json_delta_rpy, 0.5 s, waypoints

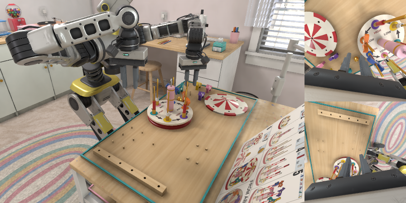R 385 -270 240, 0 0 -100, -93 -38 0, 26. L 463 54 142, 0 0 -100, -73 -69 0, 26. Base. Camera 793 -739 527, -49 72 -50, 83 56 0

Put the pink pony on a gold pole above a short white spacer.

{"right": {"position": {"x": 0.2, "y": 0.2, "z": 0.0}}, "left": {"position": {"x": 13.0, "y": 167.0, "z": -46.3}, "rotation": {"roll": 0.1, "pitch": 0.0, "yaw": -35.0}, "grip": 0.31}}
